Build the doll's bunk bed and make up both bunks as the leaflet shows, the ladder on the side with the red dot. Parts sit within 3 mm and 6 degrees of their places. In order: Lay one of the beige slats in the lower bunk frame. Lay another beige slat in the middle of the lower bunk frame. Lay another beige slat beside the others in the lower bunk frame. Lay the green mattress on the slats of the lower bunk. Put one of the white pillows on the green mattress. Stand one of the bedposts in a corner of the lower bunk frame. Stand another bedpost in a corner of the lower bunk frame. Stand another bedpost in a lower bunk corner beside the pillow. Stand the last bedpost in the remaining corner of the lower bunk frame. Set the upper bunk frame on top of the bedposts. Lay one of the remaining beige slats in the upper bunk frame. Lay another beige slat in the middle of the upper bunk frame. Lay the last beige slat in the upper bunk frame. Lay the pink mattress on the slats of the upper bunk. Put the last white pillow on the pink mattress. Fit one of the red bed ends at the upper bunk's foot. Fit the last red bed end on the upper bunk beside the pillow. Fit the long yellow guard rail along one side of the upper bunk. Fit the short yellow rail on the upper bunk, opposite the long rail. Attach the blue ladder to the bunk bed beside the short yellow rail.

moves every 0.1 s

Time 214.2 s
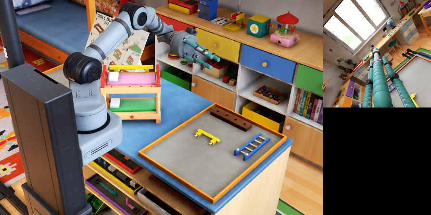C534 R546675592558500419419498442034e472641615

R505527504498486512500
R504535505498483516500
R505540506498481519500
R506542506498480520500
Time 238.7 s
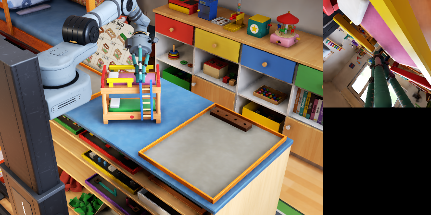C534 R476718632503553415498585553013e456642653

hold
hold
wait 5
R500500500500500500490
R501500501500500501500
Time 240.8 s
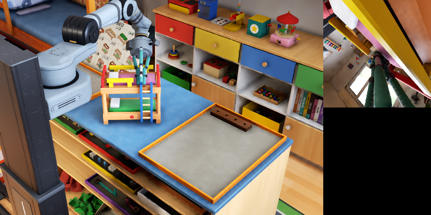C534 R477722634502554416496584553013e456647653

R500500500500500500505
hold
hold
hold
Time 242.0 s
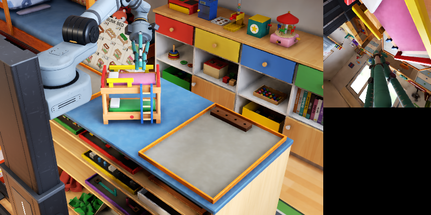C534 R476702635502554416496584554018e455632652

R486458484499500500540
R479464478499500500540
R478471477499501500540
R482479482498501500540
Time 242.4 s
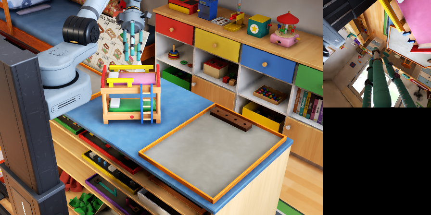C534 R468687627502555416496584554045e450611647

R490489490498500500540
R496497497499500501540
R500500500499501501540
R501500500499501500540
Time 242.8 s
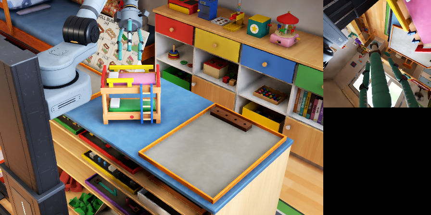C534 R467685625502554416496584553080e449608645

R500500499500500500540
R499500499500500500540
R499500500500500500534
hold
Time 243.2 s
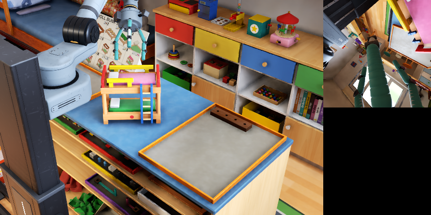C534 R467685625502554416496584553116e449608645

hold
hold
hold
hold
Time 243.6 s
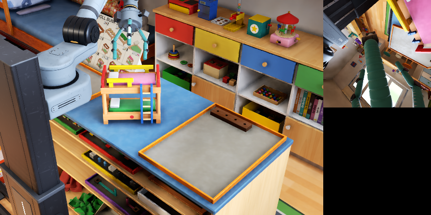C534 R467685625502554416496584553128e449608645

hold
hold
hold
hold
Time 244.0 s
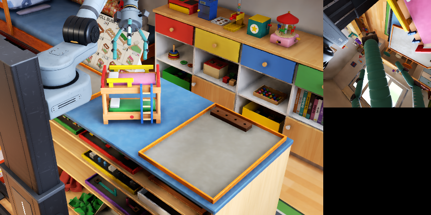C534 R467685625502554416496584553128e449608645

hold
hold
hold
hold
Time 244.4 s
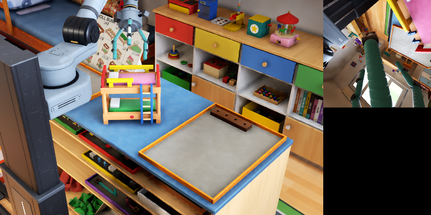C534 R467685625502554416496584553128e449608645

done
